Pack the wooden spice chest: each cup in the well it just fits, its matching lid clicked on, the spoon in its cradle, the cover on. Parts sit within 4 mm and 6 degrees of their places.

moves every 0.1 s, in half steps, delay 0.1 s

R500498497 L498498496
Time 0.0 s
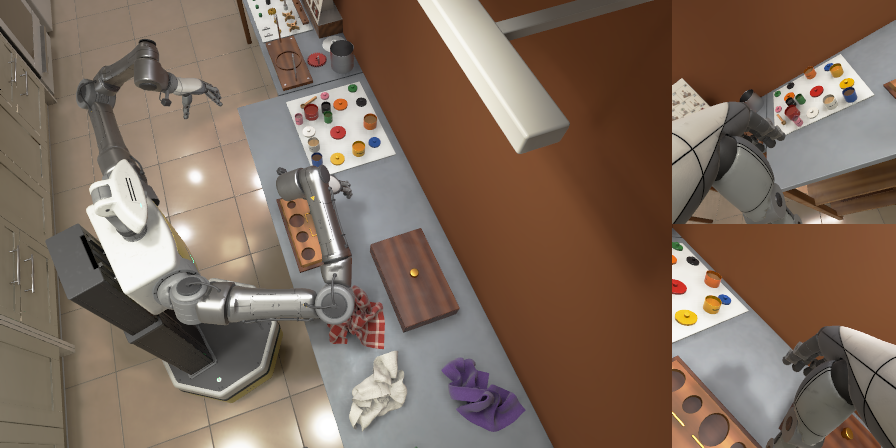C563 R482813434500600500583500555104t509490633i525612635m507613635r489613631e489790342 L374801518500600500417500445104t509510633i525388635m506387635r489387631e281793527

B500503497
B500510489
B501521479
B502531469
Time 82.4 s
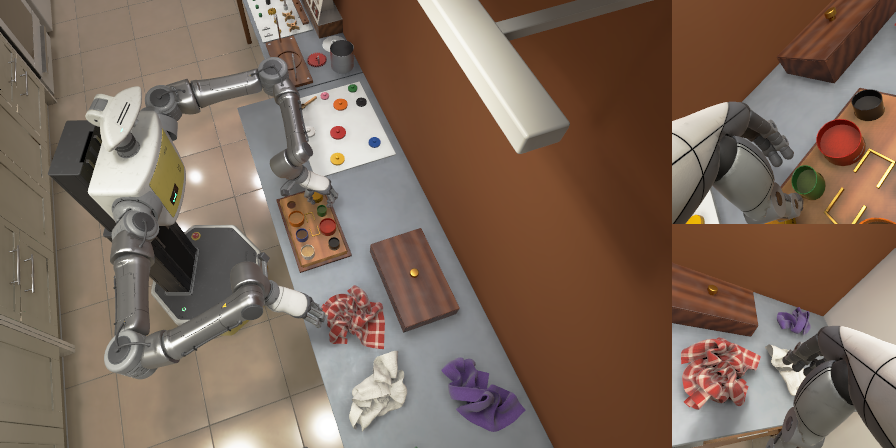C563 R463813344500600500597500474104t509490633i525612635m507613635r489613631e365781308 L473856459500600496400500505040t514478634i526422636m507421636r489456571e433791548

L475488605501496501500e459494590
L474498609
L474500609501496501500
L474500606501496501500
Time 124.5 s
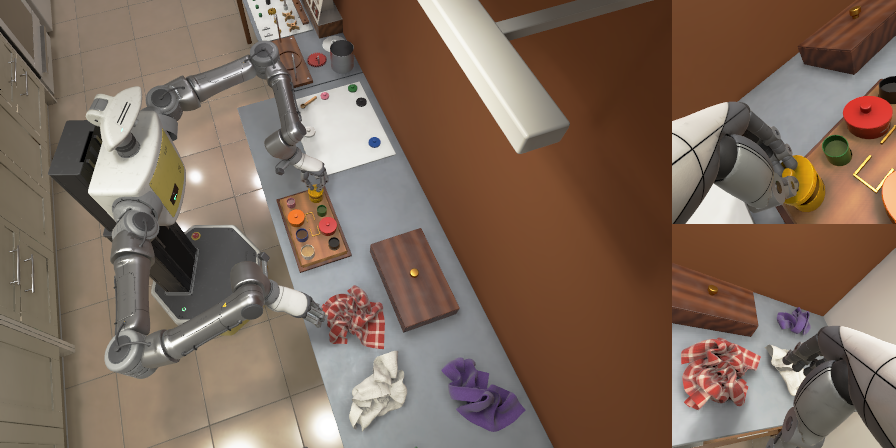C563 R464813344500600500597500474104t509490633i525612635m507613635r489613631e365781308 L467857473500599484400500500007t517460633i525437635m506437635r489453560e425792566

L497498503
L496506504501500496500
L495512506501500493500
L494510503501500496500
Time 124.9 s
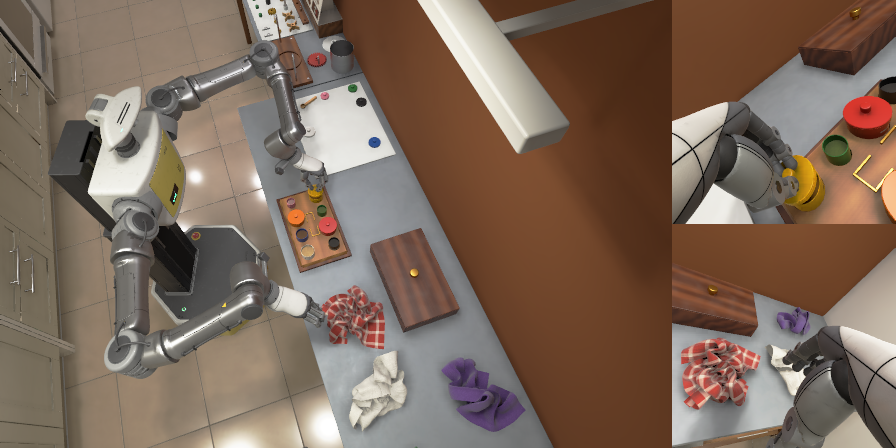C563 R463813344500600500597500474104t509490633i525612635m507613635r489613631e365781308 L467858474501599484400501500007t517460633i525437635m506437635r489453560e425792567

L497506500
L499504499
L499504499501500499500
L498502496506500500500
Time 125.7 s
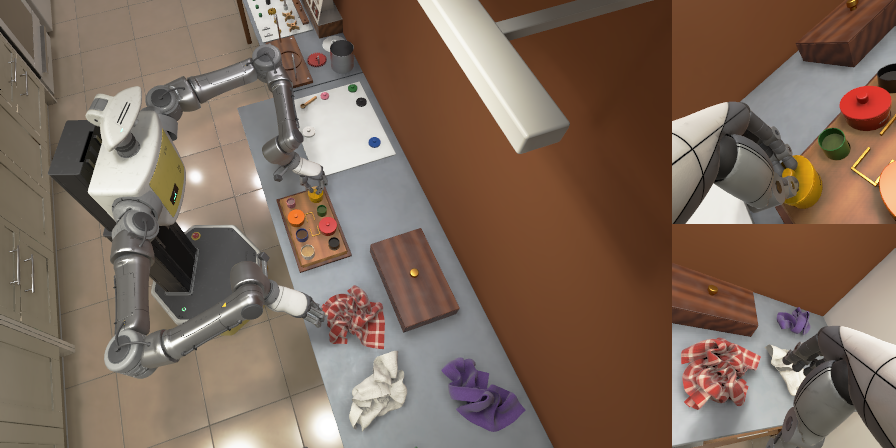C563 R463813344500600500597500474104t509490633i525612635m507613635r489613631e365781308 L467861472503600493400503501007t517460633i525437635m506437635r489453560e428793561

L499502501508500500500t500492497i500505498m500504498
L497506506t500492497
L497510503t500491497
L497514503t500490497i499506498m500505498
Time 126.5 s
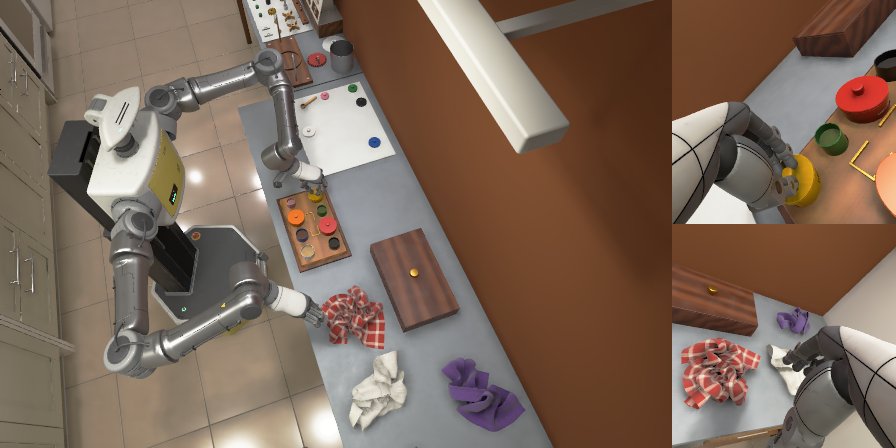C563 R463813344500600500597500474104t509490633i525612635m507613635r489613631e365781308 L467862472504600501400504501006t517459633i525437635m507438635r489453560e430792557

L499498504t501490497
Lt501490497
L497498503t501489497
Lt501489496i499505498
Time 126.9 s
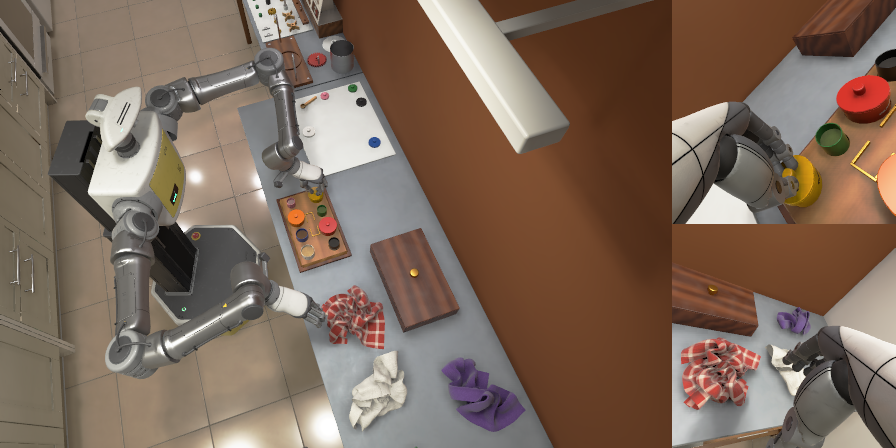C563 R464813344500600500597500474104t509490633i525612635m507613635r489613631e365782308 L467862472503600501400503501006t517460633i526438635m507438635r489453560e430792557

Lt501489496
Lt501489496i498506498
Lt501489496
L499502501t501489496
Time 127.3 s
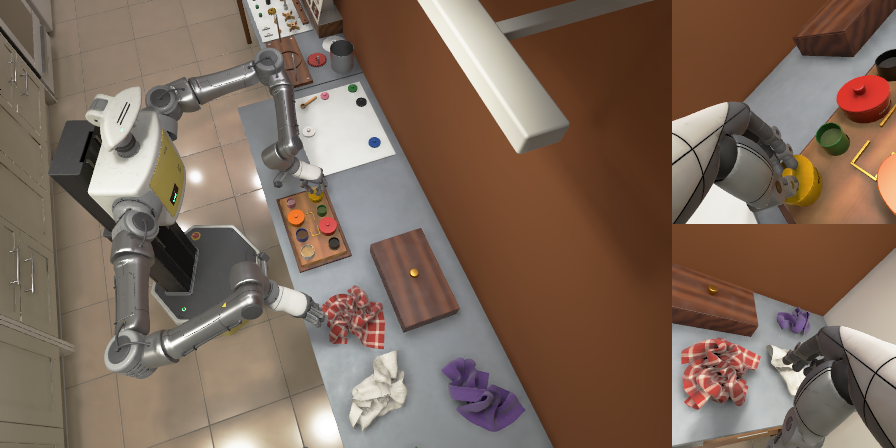C563 R463813344500600500597500474104t509490633i525612635m507613635r489613631e365781308 L467862472503600501400503501005t517459633i526438635m507438635r489453560e430792557

L499508501t501489497
L497514503t501489497
L497520503
L499522501t501490497
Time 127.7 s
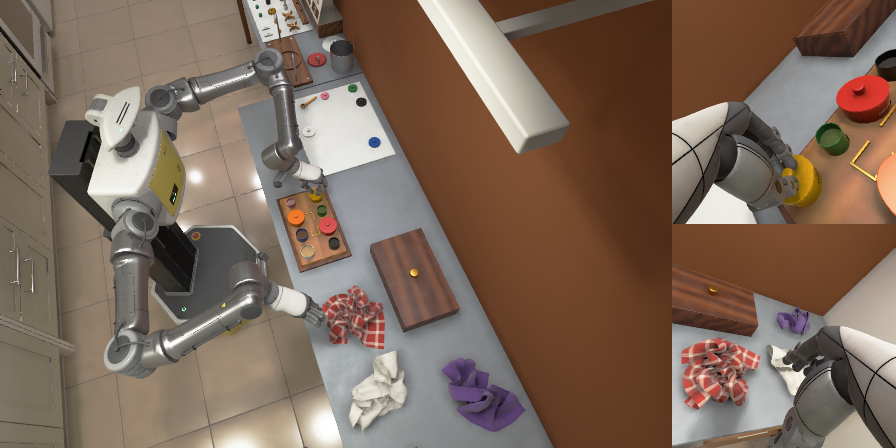C563 R463813344500600500597500474104t509490633i525612635m507613635r489613631e365781308 L467862472504600501400504501005t517459633i525437635m507438635r489453560e430792557

L499524501t501490497
L499516501t501490497
L497504503t501490497
L497498503t501490497
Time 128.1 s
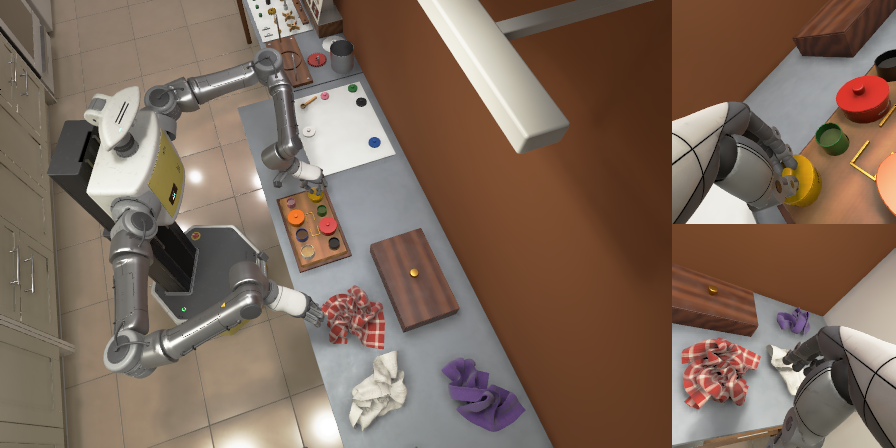C563 R463813344500600500597500474104t509490633i525612635m507613635r489613631e366782308 L467862472504600501400504501005t517459633i525437635m507438635r489453560e430792557

Lt501490497
Lt501489497
Lt501489496i499506498
Lt501489496
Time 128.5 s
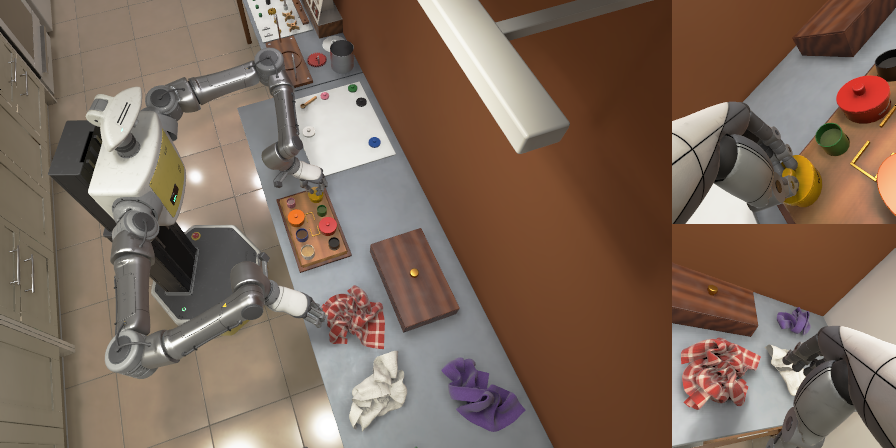C563 R463813344500600500597500474104t509490633i525612635m507613635r489613631e365781308 L467862472503600501400503501006t517459633i525438635m507438635r489453560e430792557

Lt500495498i500503499m500503499
L499498501500498500500t500501500i499500500m500501500
Li500499500m500499500
Lt500501500
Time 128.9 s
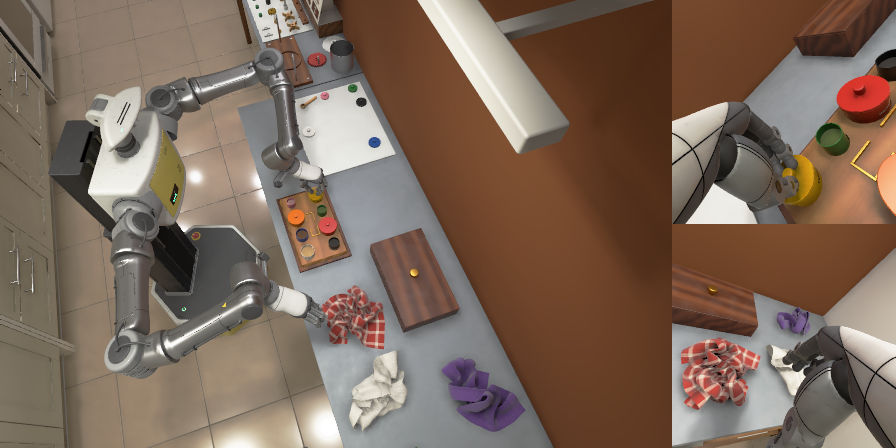C563 R463813344500600500597500474104t509490633i525612635m507613635r489613631e365781308 L467862472503600501400503500007t517460633i526437635m507437635r489453560e430791557

Li500499500m500499500
Lt500501500i500499500m500499500
Lt499504500i499495500m500495500
Lm500494499
L499488501
L497468503500502500500t500502500i501499500m500498500r500502505
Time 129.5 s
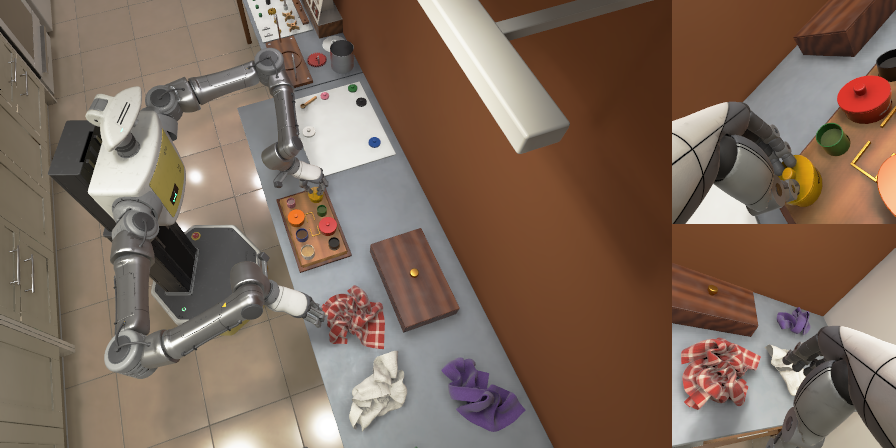C563 R463813344500600500597500474104t509490633i525612635m507613635r489613631e365781308 L467862472503600501400503500016t516464633i525432635m507432635r489453560e430791557

L495454520500500500500t500502501i501500500m500500501r500503507
L493454553500496500500t500502501r500503508
L491466578499494501500t500502501r500501506
L489484593499494501500r500501504
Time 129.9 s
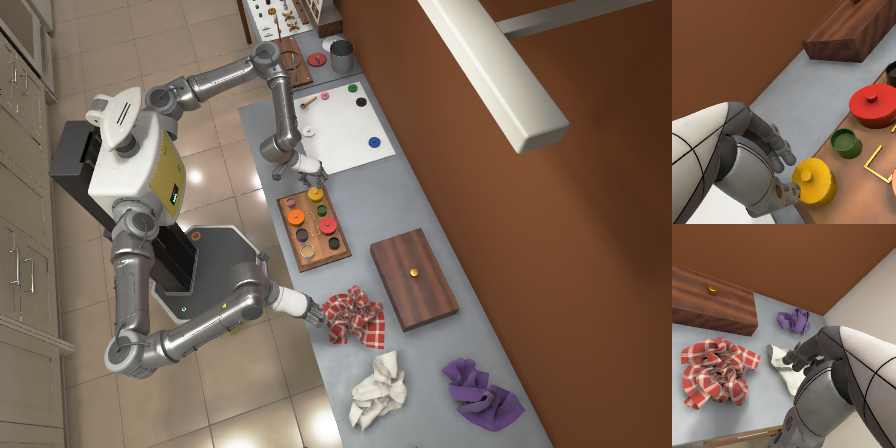C563 R463813344500600500597500474104t509490633i525612635m507613635r489613631e365781308 L466854477503600501400503499020t516467634i526431635m507431635r489456567e427786562

L488496600500492503500
L488500600500492503500
L488498600499492501500r500500501
L486498601501492501500
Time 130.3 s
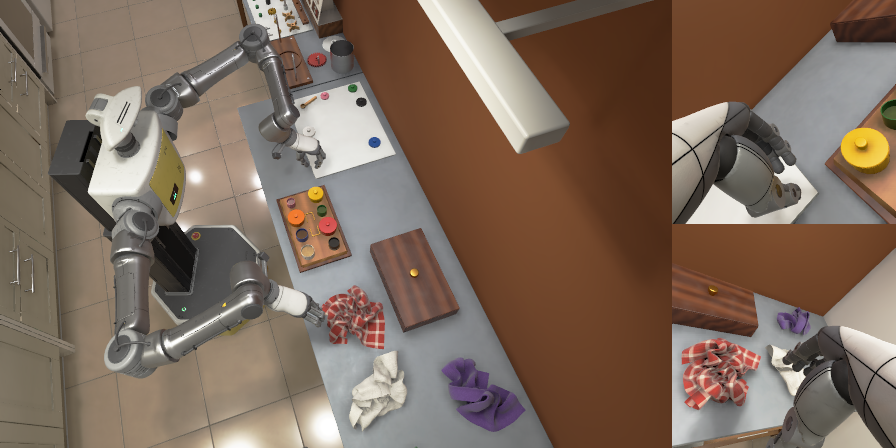C563 R463813344500600500597500474104t509490633i525612635m507613635r489613631e365781308 L464852498502600500400502494021t516468634i526431635m507431635r489457570e415783579

L486500601501492501500
L489500601499492501500
L489498601499492501500
L488498600500492503500
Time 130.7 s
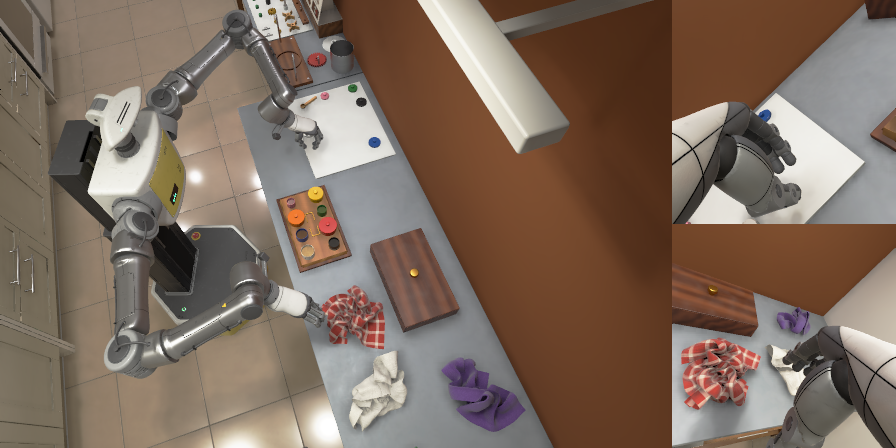C563 R463813344500600500597500474104t509490633i525612635m507613635r489613631e365781308 L461852520501600500401502488021t516468634i526431635m507431635r489457571e399780594

L486498598500492503500e428480540
L488500600500492500500e427480536
L490510588500494500500e436484529
L491528573500494500500
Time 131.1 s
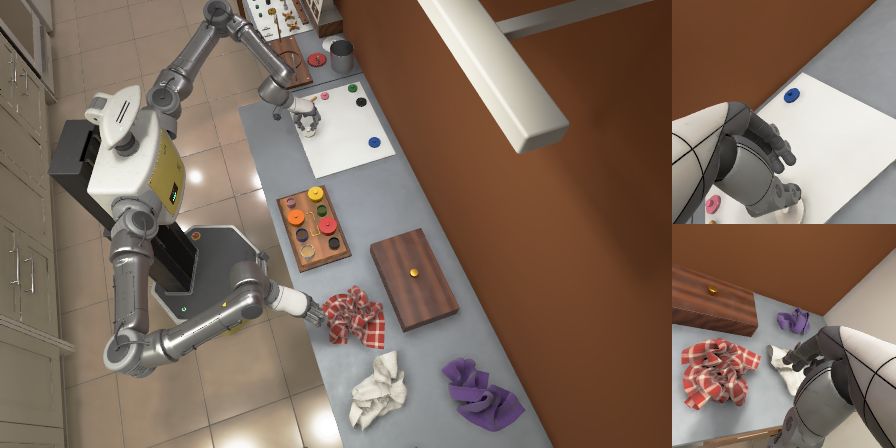C563 R463813344500600500597500474104t509490633i525612635m507613635r489613631e365781308 L459852541500600500402500482021t516468634i526431635m507431635r489457571e382776604

L494536548500496500500
L497540524
L498530509
L497514500
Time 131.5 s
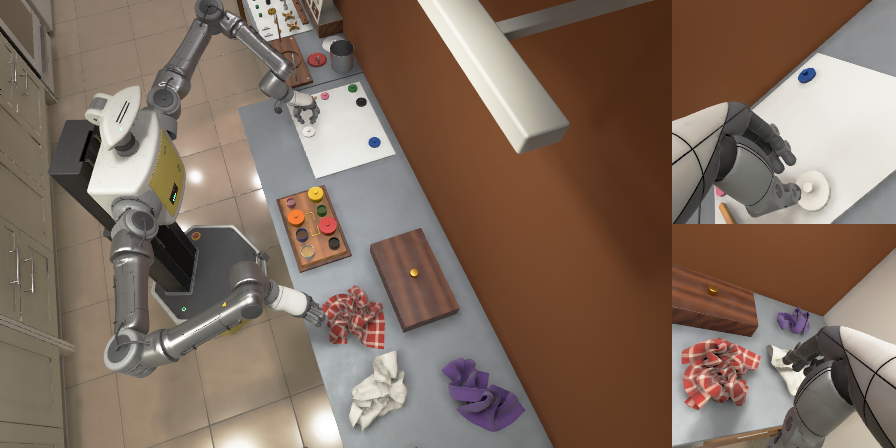C563 R463813345500600500597500474104t509490633i525612635m507613635r489613631e365781308 L457859553500600500402500480021t516468634i526431635m507431635r489457571e375777606

hold
hold
hold
L499498501
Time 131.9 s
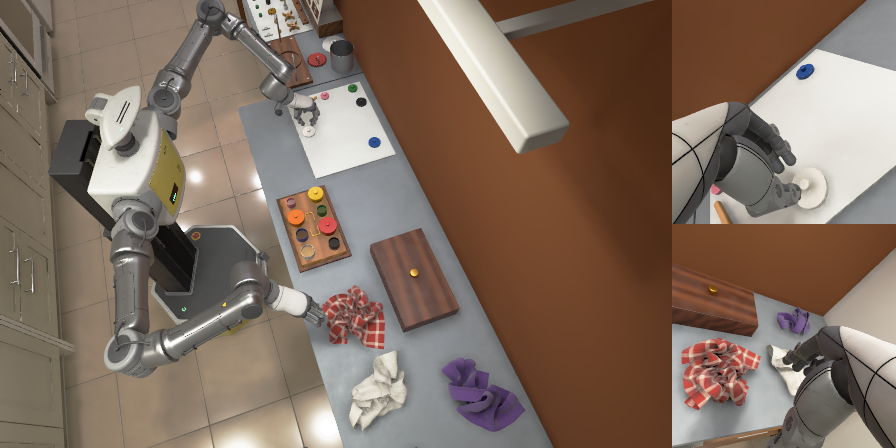C563 R463813344500600500597500474104t509490633i525612635m507613635r489613631e365781308 L457861553500600500402500480021t516468634i526431635m507431635r489457571e376777606

L499500501
L499514499
L500528497
L500536500
L499536501
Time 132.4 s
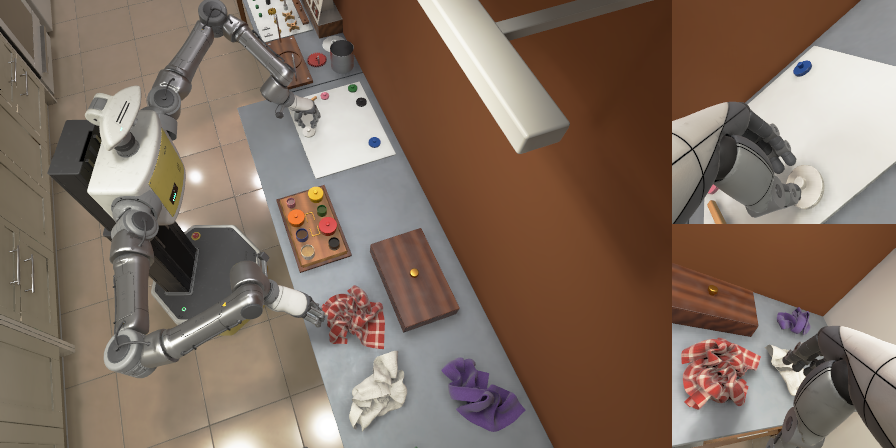C563 R463813344500600500597500474104t509490633i525612635m507613635r489613631e365781308 L458865552500600500402500480021t516468634i526431635m507431635r489457571e377779606

L497530500
L497520500
L497510500
hold
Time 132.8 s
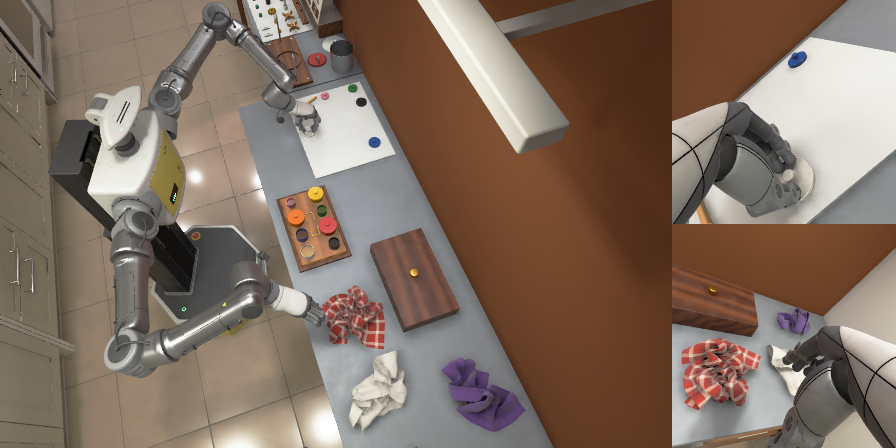C563 R463813344500600500597500474104t509490633i525612635m507613635r489613631e365781308 L458871552500600500402500480021t516468634i526431635m507431635r489457571e379782606

hold
Lt500501500
Lt500498500i500502500m500502500
L499500501500498500500t501495500i500505500m500505500
Lm500505500
Lt501494500i500506500m500505500
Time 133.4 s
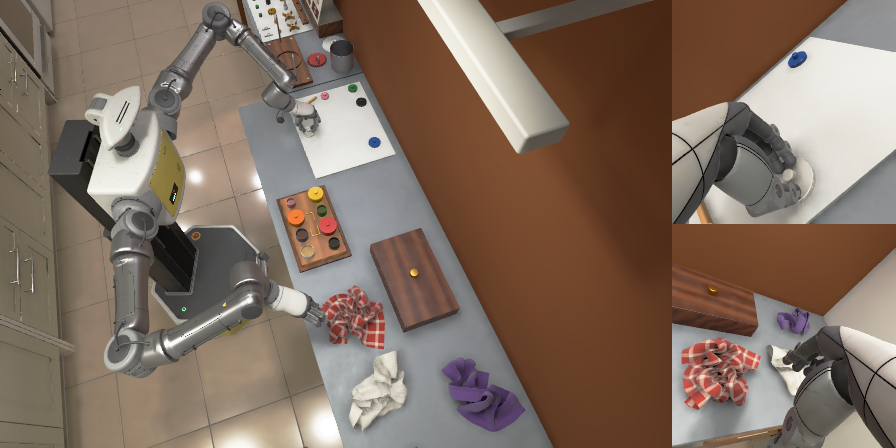C563 R463813344500600500597500474104t509490633i525612635m507613635r489613631e365781308 L457871553500600500402500479018t516467635i526433636m507433636r489457571e379782606

Lt501494500i500506500m500505500
Lt501494500i500504500m500506500
L499502501t501493499i500500499m500500499
Lt501492499
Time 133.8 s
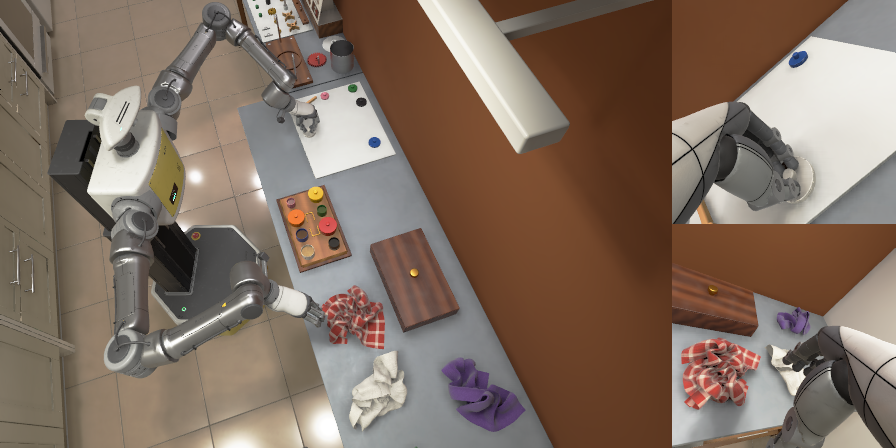C563 R463813344500600500597500474104t509490633i525612635m507613635r489613631e365781308 L458871553500600500402500479009t516463635i526438636m507438636r489457571e379782606

Lt501492498i499505499m500504498
Lt501488496i498509498m500509497r500500497
L499498501t501486494i498513496m499512496
L497480500t501485494i498511496m499510496r500500497
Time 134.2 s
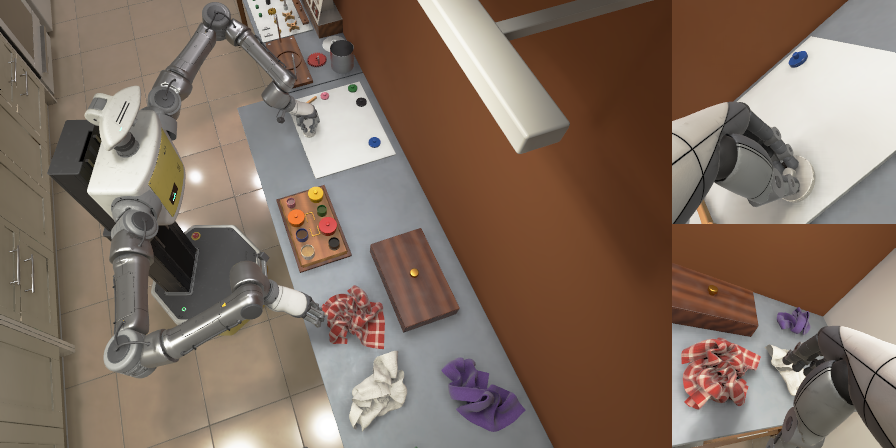C563 R463813344500600500597500474104t509490633i525612635m507613635r489613631e365781308 L458871553500600500402500479006t517460635i526438636m507438636r489457571e379782606

L499454499t501484494i498509497m499508497r500500497
L498424496500502500500t501483495m500506498r500500497
L498412485t501484494m500506497r500500497
L498428452499502499500t501484495r500499497
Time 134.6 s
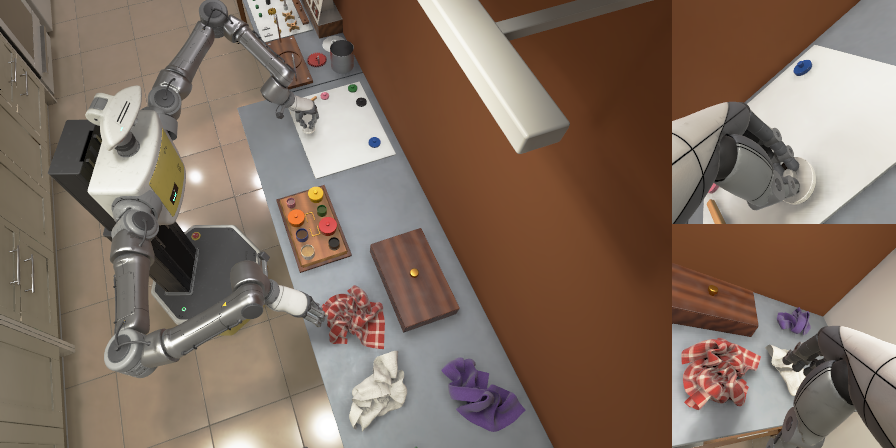C563 R463813345500600500597500474104t509490633i525612635m507613635r489613631e365781308 L458862552500600500402500479005t517461635i526440636m507440636r489457566e377778606

L500454419497504500500t501484495r500499497
L504476404496506502500t501484495r500499497e568506470
L502492399496506502500t501484495r500499497e575508465
L499498397496506499500t501484494e579516458
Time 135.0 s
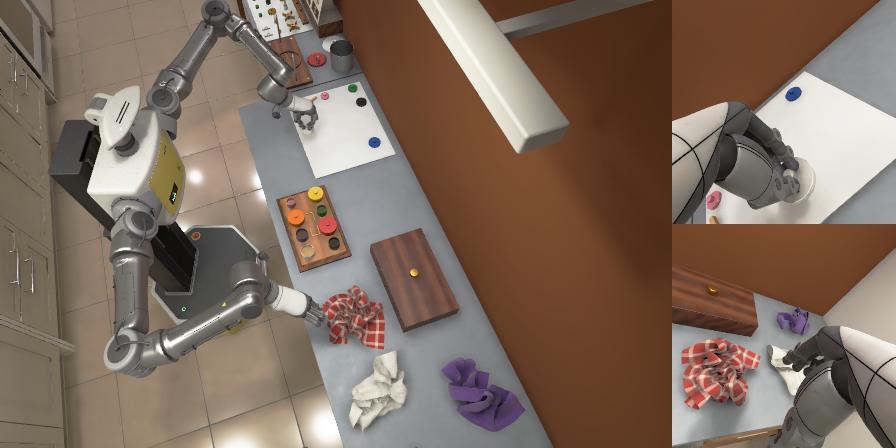C563 R463813344500600500597500474104t509490633i525612635m507613635r489613631e365781308 L458851537500600498402499482005t517461635i526439636m507440635r489456563e384777602

L499500397496506499500t501484494r500499499e580518451
L499498397496506499500t501484494r500498499
L501498398496506499500t501484495
L501498398496506499500t501484495
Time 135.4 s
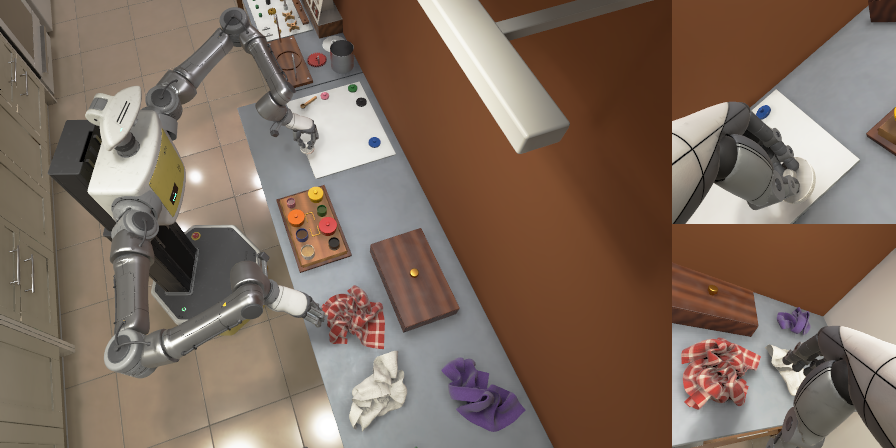C563 R463813344500600500597500474104t509490633i525612635m507613635r489613631e365781308 L459851514500600495401499486005t517461634i526439636m507440635r489454561e401780592

L499500400496506499500t501484495
L499498400496506499500t501484495
L498498398496506499500t501484494
L499500400496506499500t501484494
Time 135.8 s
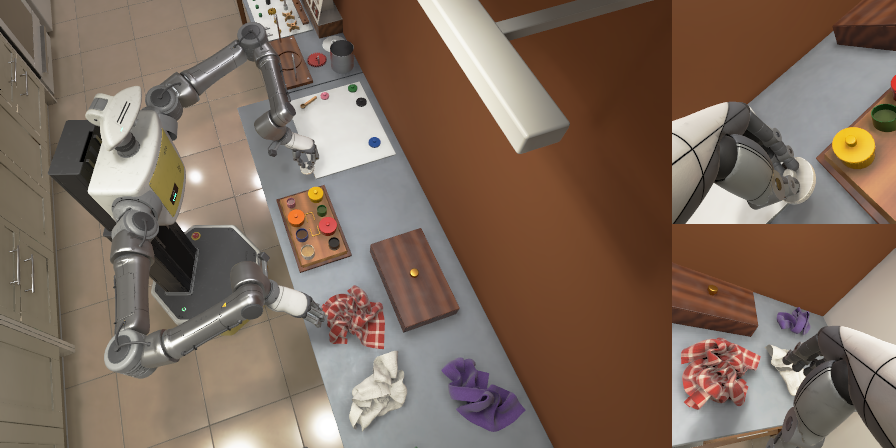C563 R463813344500600500597500474104t509490633i525612635m507613635r489613631e365781308 L460851491500600492400500491005t517461635i526439636m507440635r489453560e417784577

L499498400496506499500t501484494
L499498400494506500500t501484495
L499498400494506500500t501484495
L501498401496506499500t501484495
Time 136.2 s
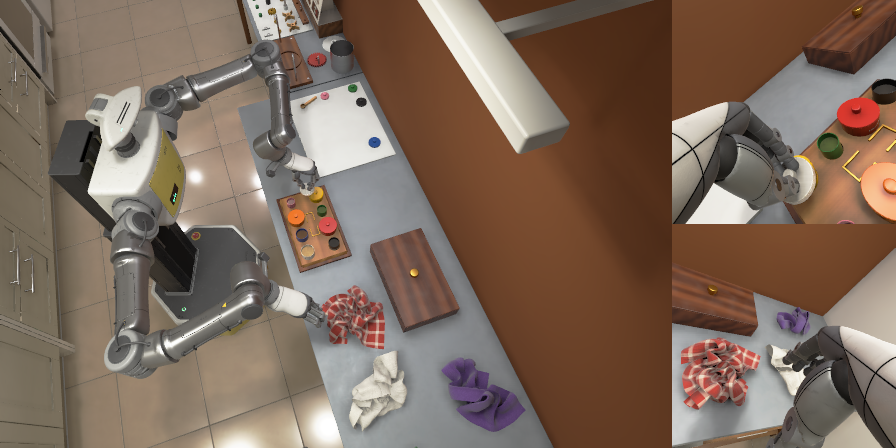C563 R463813344500600500597500474104t509490633i525612635m507613635r489613631e365781308 L460851468500599490400499495005t517461634i526439636m507440635r489453560e429787559

L499498400496506499500t501484495
L499498400496506499500t501484495
L501498401494506497500t500484495
L501498401494506497500t500484495
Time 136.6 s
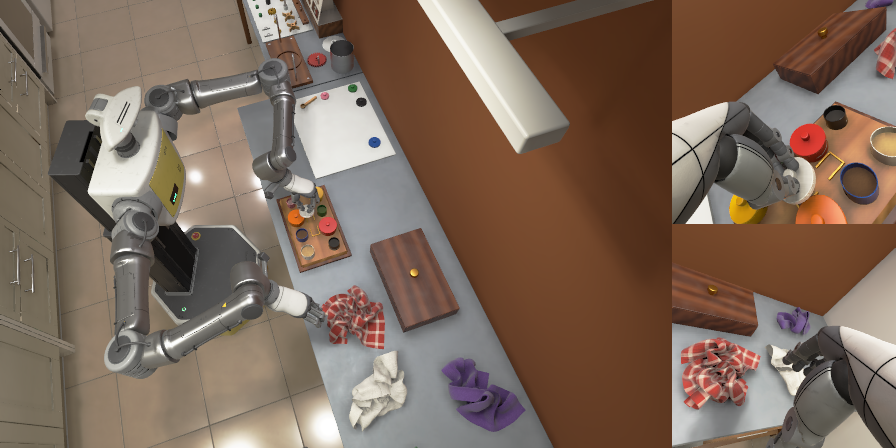C563 R463813344500600500597500474104t509490633i525612635m507613635r489613631e365781308 L461851445499599487400499500005t517461635i526439636m507440635r489453560e436789539

L500498402494506497500t500484494
L498504407494506497500t500484494
L499514418496504499500t500484494
L500524449496502499500t500484495
